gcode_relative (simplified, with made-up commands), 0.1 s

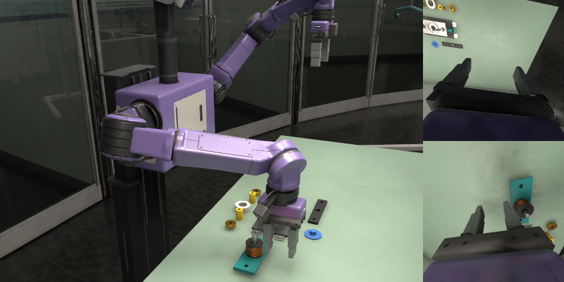R 553 -335 67, 0 0 -100, -100 -4 0, 44. L 475 241 393, 0 0 -100, 0 100 0, 94. Base. Camera 793 -1079 609, -45 82 -35, 88 47 -3

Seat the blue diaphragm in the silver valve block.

T1 G91 G1 X3.6 Y23.1 Z0.0
